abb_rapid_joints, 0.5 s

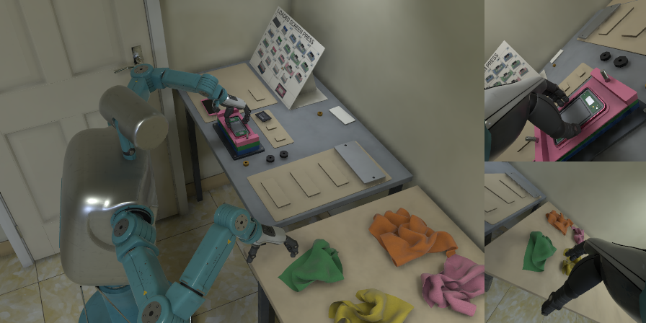R joints 140 84 -92 123 87 -86 39, 474 -370 194, 0 0 -100, 100 0 0, 96, tips 15 -12 123, 21 106 124, 4 106 125. L joints 104 76 -79 120 64 -76 55, 543 359 80, 0 0 -100, -99 -17 0, 51, tips 15 -14 124, 21 -80 125, 4 -81 125. Torso joints 155. Base. Camera 229 -1176 1318, 15 72 -68, 97 -23 -2
T_ROB_R: MoveAbsJ [140.0,83.9,-91.8,122.6,87.1,-86.0,38.8], vmax, fine, tool0;
T_ROB_R: g_MoveTo 96.0;
T_ROB_R: Set_thumb [15.0,-12.0,123.1];
T_ROB_R: Set_index [21.2,105.6,124.3];
T_ROB_R: Set_middle [4.0,106.3,125.3];
T_ROB_L: MoveAbsJ [104.3,76.3,-79.1,119.9,64.2,-75.9,55.2], vmax, fine, tool0;
T_ROB_L: g_MoveTo 51.4;
T_ROB_L: Set_thumb [14.9,-14.2,124.3];
T_ROB_L: Set_index [21.4,-80.4,125.2];
T_ROB_L: Set_middle [4.1,-80.7,125.4];
Set_torso [155.5];
Set_base [0.0,0.0,0.0];

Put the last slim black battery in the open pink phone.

T_ROB_L: MoveAbsJ [106.3,75.7,-77.1,119.0,66.7,-78.8,53.8], vmax, fine, tool0;
T_ROB_L: g_MoveTo 55.6;
T_ROB_L: Set_thumb [15.0,-11.8,124.3];
T_ROB_L: Set_index [21.3,-82.0,125.2];
T_ROB_L: Set_middle [4.1,-81.0,125.4];
Set_base [0.2,0.1,0.0];
